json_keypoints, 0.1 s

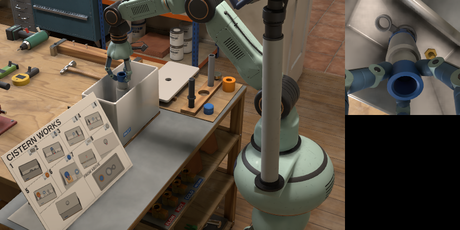R 588 -7 225, 0 -1 -100, -7 100 -1, 28, tips 0 -20 145, 21 12 146, -18 12 145. Base. Camera -378 1398 1162, 39 -74 -55, -88 -47 -1
{"arm": {"points": [588.1, -6.0, 345.1, 589.3, -30.7, 225.2, 585.7, 17.3, 225.0], "thumb": [0.0, -20.4, 144.7], "index": [21.0, 12.0, 145.6], "middle": [-18.3, 11.7, 145.0]}, "base": [0.0, 0.0, 0.000]}

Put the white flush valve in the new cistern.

{"arm": {"points": [587.5, -4.8, 340.6, 588.3, -28.5, 220.6, 585.0, 18.5, 220.6], "thumb": [0.0, 13.6, 122.6], "index": [-21.4, -13.8, 105.6], "middle": [23.3, -9.9, 108.0]}, "base": [-0.1, -0.1, 0.000]}
